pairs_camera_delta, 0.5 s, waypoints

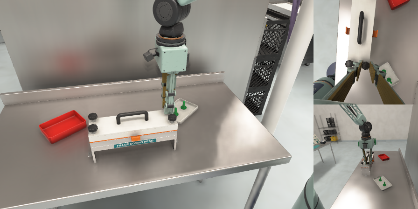R 41 2 865, -1 82 57, -18 -56 80, 30. Base. Camera 1505, 1 -82 -57

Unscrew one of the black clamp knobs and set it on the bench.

position x=+0 y=+0 z=+0 rotation rx=+0.4 ry=-36.6 rz=-25.5 grip=-29 | base forward=+0 left=+0 turn_left=+0.0
